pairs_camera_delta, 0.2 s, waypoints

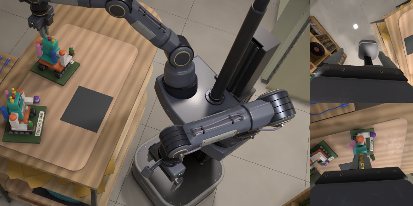R -465 -294 1489, -12 54 84, 41 -74 53, 12. L 23 222 1118, -13 54 83, -60 -71 36, 110. Base. Camera 2237, 13 -54 -83

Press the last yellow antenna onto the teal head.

R: position x=+0 y=+0 z=+1 rotation rx=+0.0 ry=-0.1 rz=+0.0 grip=-12 | L: position x=+0 y=+0 z=+0 rotation rx=+0.0 ry=-0.1 rz=+0.0 | base forward=+0 left=+0 turn_left=+0.0
